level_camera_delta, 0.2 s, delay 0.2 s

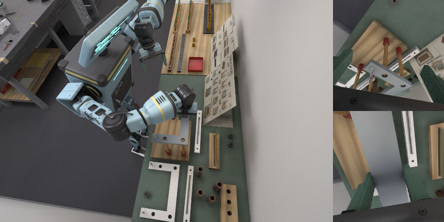R 23 822 455, 0 100 1, 99 0 -13, 45. L -129 712 728, 14 97 -22, 93 -5 36, 110. Base. Camera 1084, -8 85 52, 100 9 0

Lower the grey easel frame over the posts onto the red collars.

R500565500500500501490 L500500500 B500500500
